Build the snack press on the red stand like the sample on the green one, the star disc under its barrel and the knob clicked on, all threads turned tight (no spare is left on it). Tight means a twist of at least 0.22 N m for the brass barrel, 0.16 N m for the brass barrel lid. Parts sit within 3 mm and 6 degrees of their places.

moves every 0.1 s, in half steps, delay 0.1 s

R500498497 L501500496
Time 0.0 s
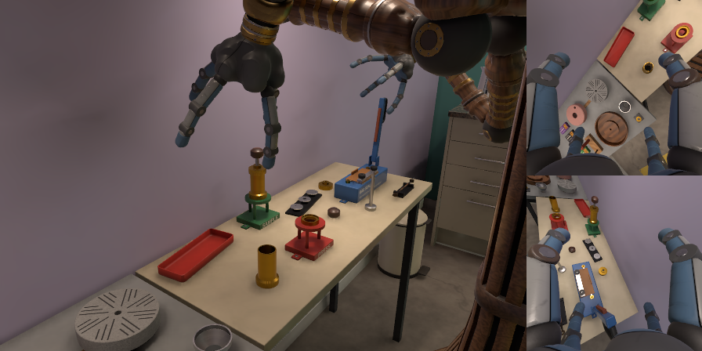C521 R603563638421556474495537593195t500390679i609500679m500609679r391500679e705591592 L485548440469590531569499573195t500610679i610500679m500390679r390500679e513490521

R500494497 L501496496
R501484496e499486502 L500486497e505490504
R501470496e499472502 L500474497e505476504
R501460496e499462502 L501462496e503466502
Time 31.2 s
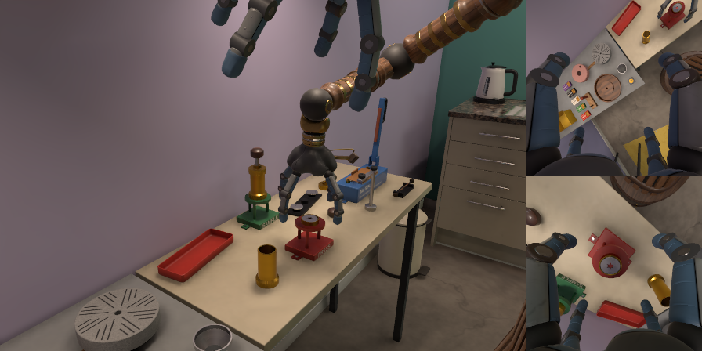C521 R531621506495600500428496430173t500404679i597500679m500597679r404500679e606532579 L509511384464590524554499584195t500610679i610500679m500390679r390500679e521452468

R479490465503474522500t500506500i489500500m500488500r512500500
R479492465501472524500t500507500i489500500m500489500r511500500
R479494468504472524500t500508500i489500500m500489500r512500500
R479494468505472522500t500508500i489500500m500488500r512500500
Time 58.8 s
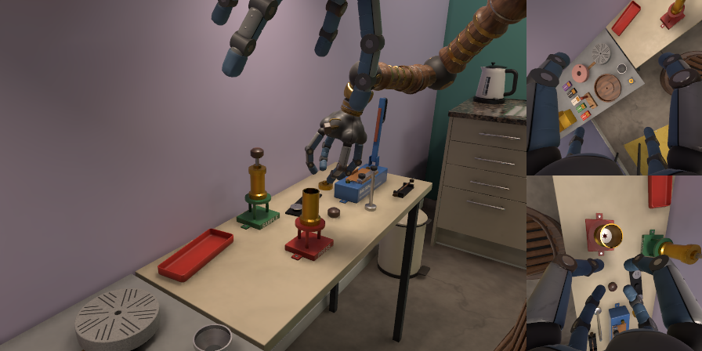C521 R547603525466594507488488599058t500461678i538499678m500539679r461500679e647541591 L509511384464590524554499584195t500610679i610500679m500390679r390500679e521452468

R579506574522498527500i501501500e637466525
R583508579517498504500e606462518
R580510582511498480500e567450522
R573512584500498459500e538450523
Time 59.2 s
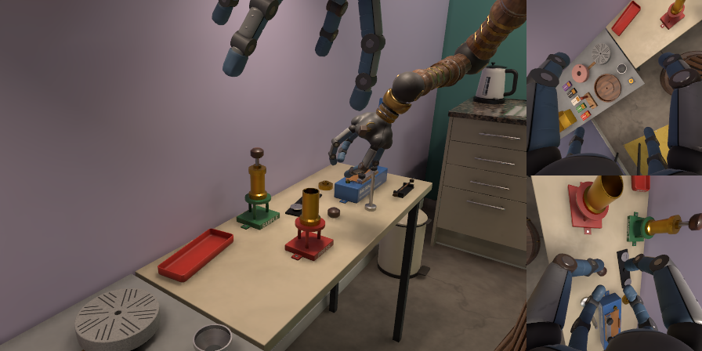C521 R564604542450584519490473596058t500461678i539500678m500539679r461500679e675531598 L509511384464590524554499584195t500610679i610500679m500390679r390500679e521452468

R567514582491498447500e512442530
R566514581481496447500e494424536
R566516578479496453500e495422535
R560520569480498464500e503442522
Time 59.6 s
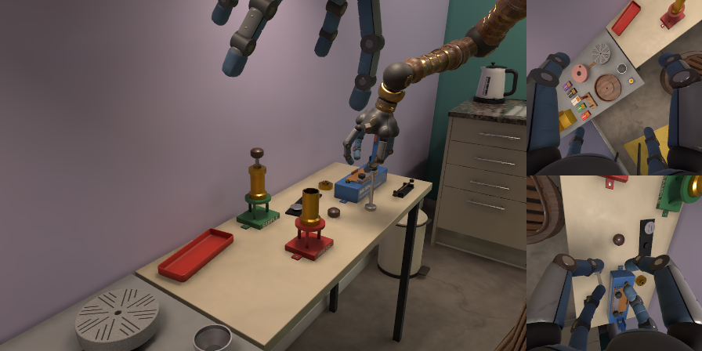C521 R581609560480597513480483596058t500461678i539500678m500539679r461500679e682517604 L509511384464590524554499584195t500610679i610500679m500390679r390500679e522452468

R547524553484498475500e506466512
R527526530490498487500e499488504
R511522512495500493500e492502501
R504512501
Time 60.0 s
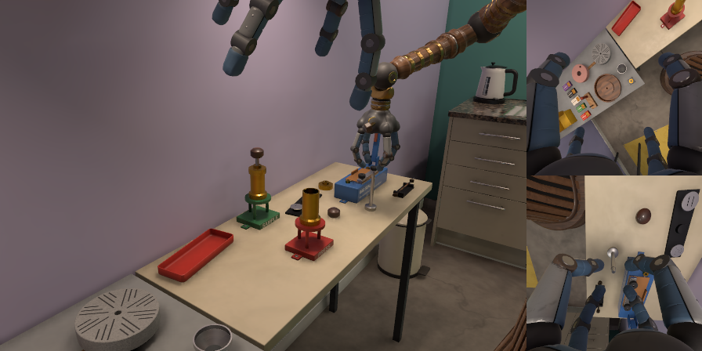C521 R593614572498600501476499597058t500461678i539500678m500539679r461500679e685509607 L509511384464590524554499584195t500610679i610500679m500390679r390500679e521452468

R500502497
hold
hold
hold
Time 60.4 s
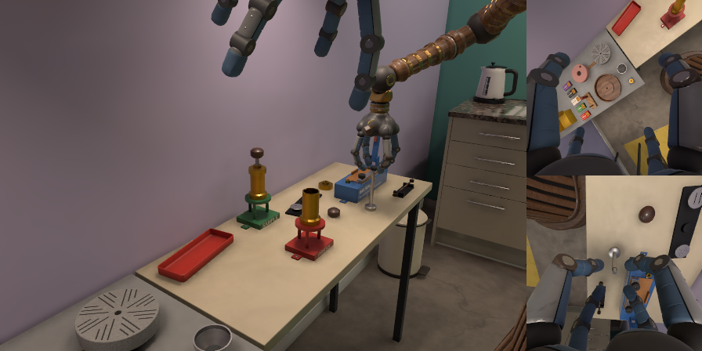C521 R593616572500600500476500597058t500461678i539500678m500539679r461500679e685509607 L509511384464590524554499584195t500610679i610500679m500390679r390500679e521452468

hold
R498498496
hold
hold
R501514496m500499500r501500500
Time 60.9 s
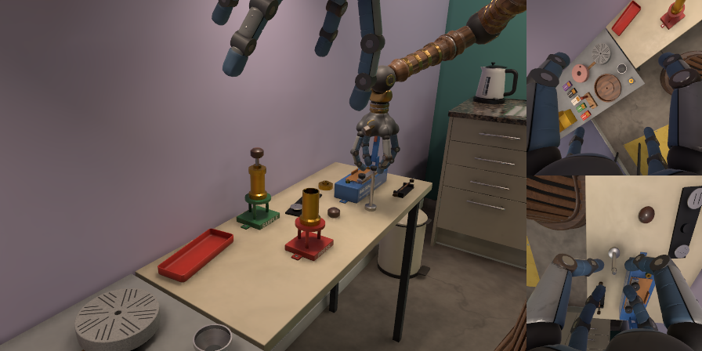C521 R593616572500600500476500597058t500461678i539500678m500539679r461500679e684509607 L509511384464590524554499584195t500610679i610500679m500390679r390500679e521452468

R501532496t500506500i494500500m500494500r507500500
R502538497t500511500i489500500m500489500r511500500
R502536497t500507500i493500500m500493500r503500500
R501526496t500507497i490500496m500489495r512500495
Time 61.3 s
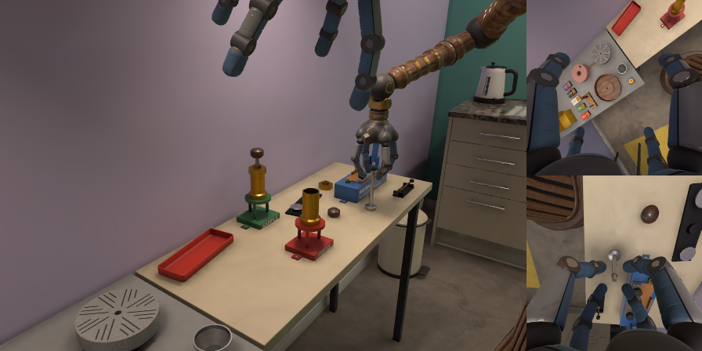C521 R593623572500600500476500597044t500469679i533500679m500532679r468500679e684513606 L509511384464590524554499584195t500610679i610500679m500390679r390500679e521452468

R501516498t500501500i499500500m500498500r503500500
R501506498t500503499i495500498m500495498r506500498
Rt500511495i483500492m500484492r516500492
Rt500499501i501500501m500501501r499500501
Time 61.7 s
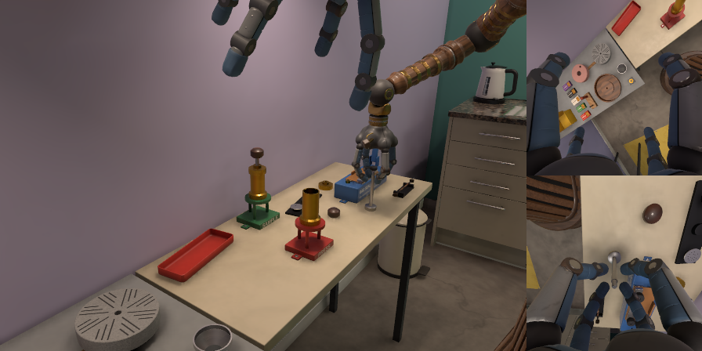C521 R593626572500600500476500597034t500473677i527500677m500526677r474500677e683516605 L509511384464590524554499584195t500610679i610500679m500390679r390500679e521452468

Rt500500501i500500501m500499500r501500500
Rt500494504i509500506m500509506r492500506
Rt500503502i498500503m500499503r501500503
Rt500509501i492500502m500493502r508500502
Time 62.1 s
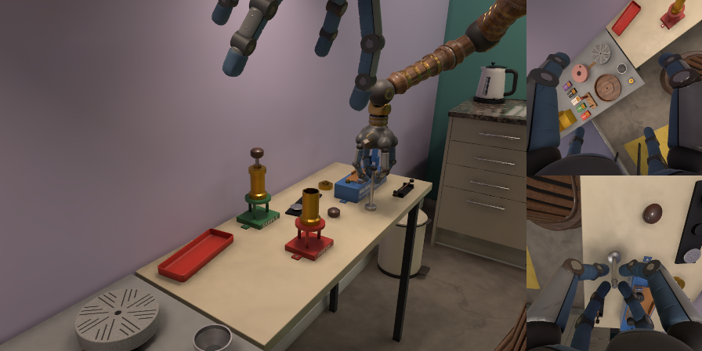C521 R593626572500600500476500597032t500473678i526500678m500525677r476500678e683516605 L509511384464590524554499584195t500610679i610500679m500390679r390500679e521452468

Rt500512500i488500500m500489500r512500500
Rt500506499i494500498m500495499r505500498
Rt500511494i483500490m500483491r517500490
Rt500502500i498500500m500498500r502500500
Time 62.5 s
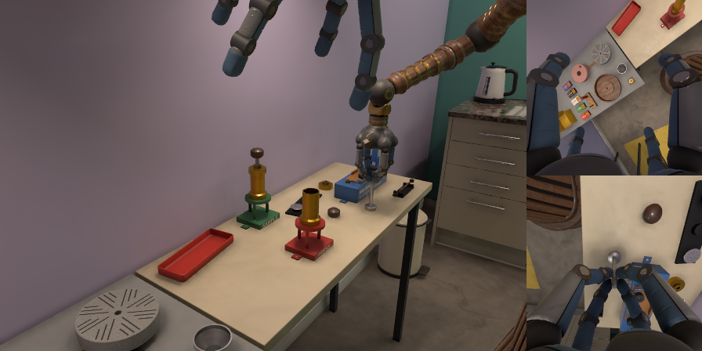C521 R593626572500600500476500597012t500484678i516500678m500516678r485500678e683516605 L509511384464590524554499584195t500610679i610500679m500390679r390500679e521452468

Rt500499501i502500501m500502501r497500501
Rt500508495i487500492m500487492r513500492
Rt500519486i471500479m500472479r529500478
Rt500523483i466500474m500466474r534500474
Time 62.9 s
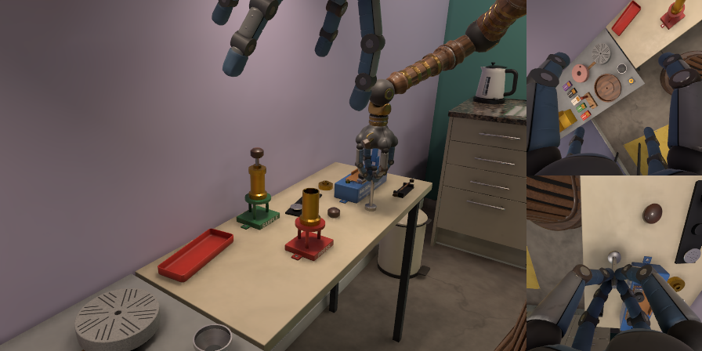C521 R593627572500600500476500597007t500487677i514500677m500513677r487500676e683516605 L509511384464590524554499584195t500610679i610500679m500390679r390500679e521452468

Rt500523484i466500474m500466474r533500474
R501492496
R501478496r533500474
R498462493500498500500i467500474e490478510
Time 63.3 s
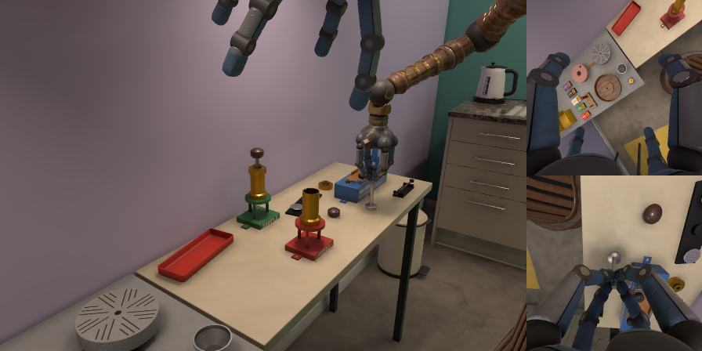C521 R593626572500600500476500597005t500488676i513500676m500512676r488500676e683516605 L509511384464590524554499584195t500610679i610500679m500390679r390500679e521452468

R485448480e476476514
R472436468500496500500
R458432453500494500500
R448432443500494500500
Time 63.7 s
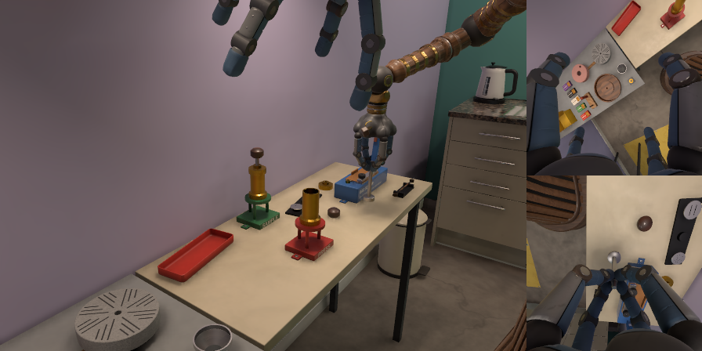C521 R588614567500600500474500597005t500488676i513500676m500512676r488500676e680511607 L509511384464590524554499584195t500610679i610500679m500390679r390500679e521452468

R443438437500494500500e415496507
R443442434501494498500e408494506
R441444433500494500500e405496501
R440446431500492500500e404498495
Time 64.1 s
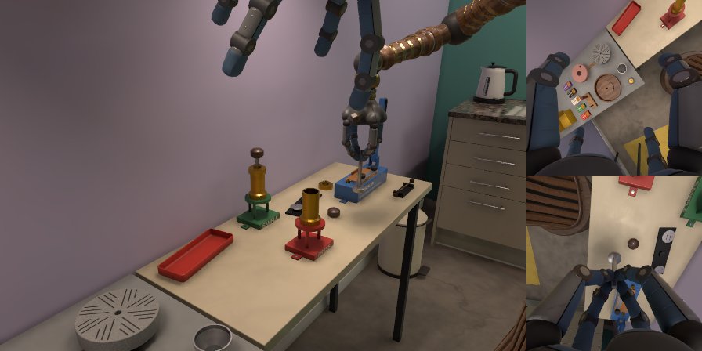C521 R575601554500600500469500595005t500488676i513500676m500512676r488500676e663510609 L509511384464590524554499584195t500610679i610500679m500390679r390500679e521452468

R440448431500492500500e401498490
R440450431500492500500e397496484
R438452430500492500500e400496481
R438452430499492502500e402494475
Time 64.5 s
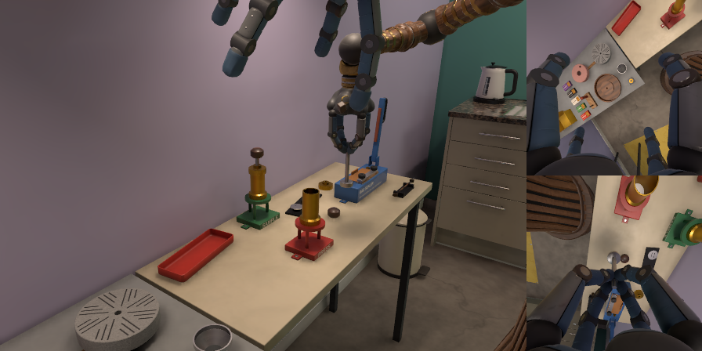C521 R562590539500600500464500593005t500488676i513500676m500512676r488500676e642509607 L509511384464590524554499584195t500610679i610500679m500390679r390500679e521452468

R438454430499494502500e401492470
R438456430500494500500e399486466
R438460430500494500500e403488461
R441464433500494503500e413490458
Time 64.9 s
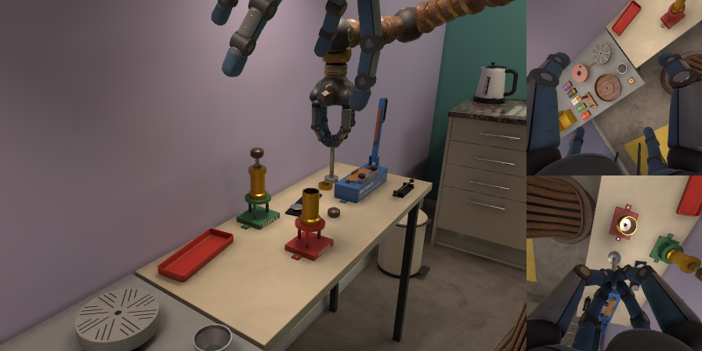C521 R547580524501600500459500591005t500488676i513500676m500512676r488500676e620507601 L509511384464590524554499584195t500610679i610500679m500390679r390500679e521452468

R449470439500494503500e428490463
R456478449e438492463
R466490460500498500500e453496470
R475500470
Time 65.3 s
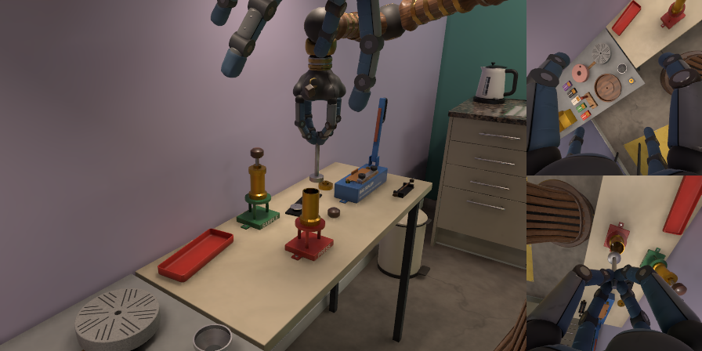C521 R536575511500600501456500590005t500488676i513500676m500512676r488500676e603505593 L509511383464590524554499584195t500610679i610500679m500390679r390500679e521452468

R488508483499498502500
R499512494
R503508500
hold
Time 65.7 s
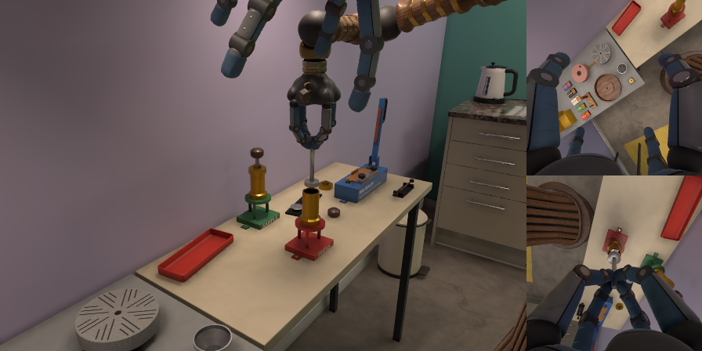C521 R533578508500600500455500589005t500488676i513500676m500512676r488500676e598506589 L509511383464590524554499584195t500610679i610500679m500390679r390500679e521452468

hold
hold
hold
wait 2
R503498502
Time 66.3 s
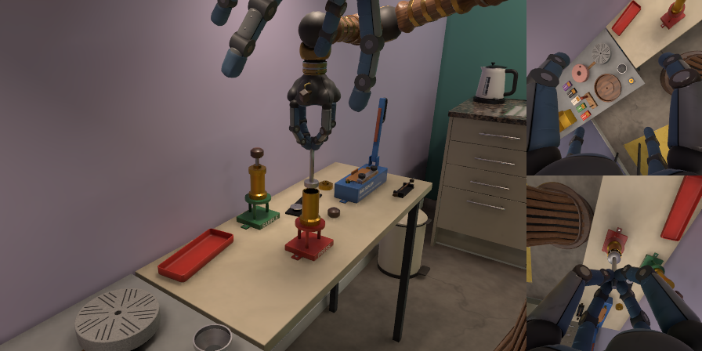C521 R533578508500600500455500589005t500488676i513500676m500512676r488500676e599506589 L509511383464590524554499584195t500610679i610500679m500390679r390500679e521452468

hold
hold
hold
R504500498
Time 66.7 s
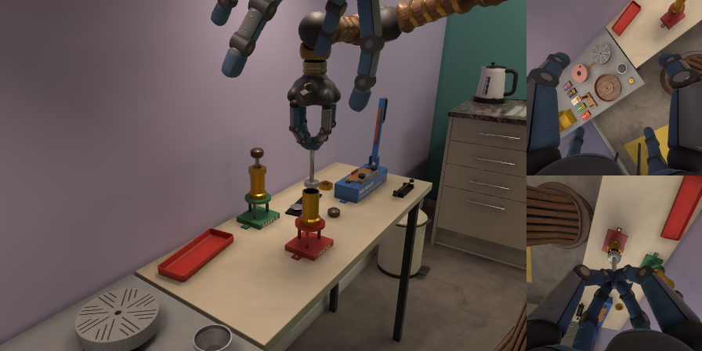C521 R533578509500600500455500589005t500488676i513500676m500512676r488500676e599506589 L509511384464590524554499584195t500610679i610500679m500390679r390500679e521452468

R502504497
R501506498
R501508498
R503510500
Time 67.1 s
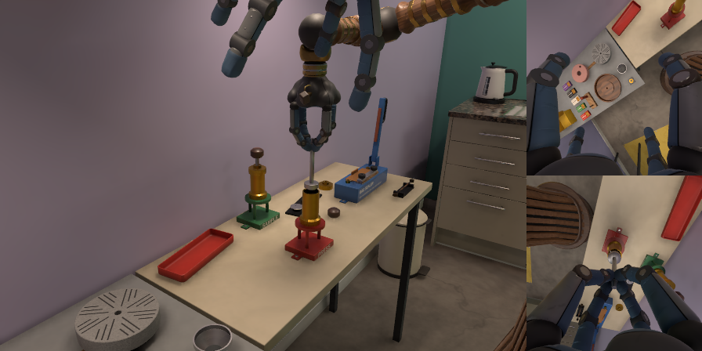C521 R533579508500600500455500589005t500488676i513500676m500512676r488500676e599507589 L509511384464590524554499584195t500610679i610500679m500390679r390500679e521452468

R503508500
R503508500
R503508500
R503508500
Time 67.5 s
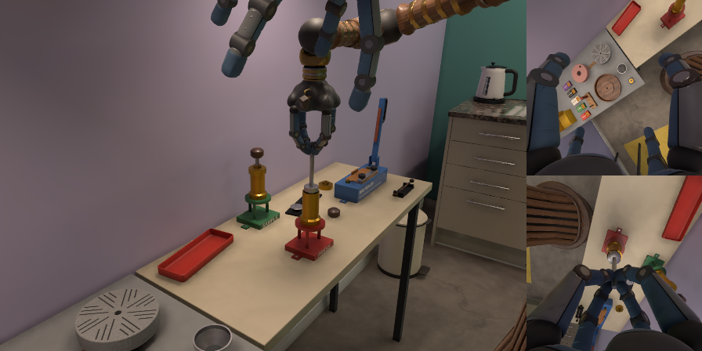C521 R533582509500600500455500589005t500488676i513500676m500512676r488500676e599508589 L509511384464590524554499584195t500610679i610500679m500390679r390500679e521452468

R503508500i466500473m499467474r533499474
R501510498
R501506498
hold
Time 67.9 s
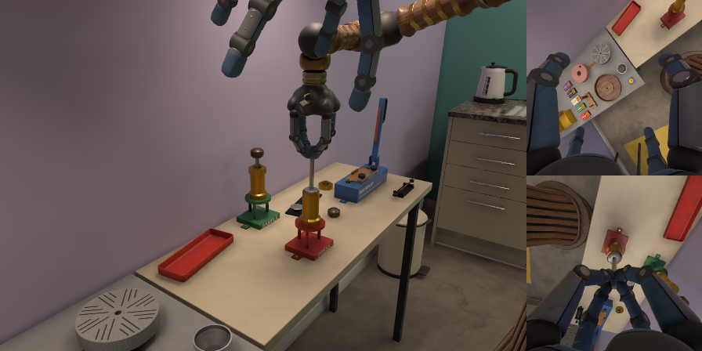C521 R533584509500600500455500589005t500488676i513500676m500512676r488500676e600510588 L509511384464590524554499584195t500610679i610500679m500390679r390500679e521452468

R503498500
hold
hold
R503512500e498502499
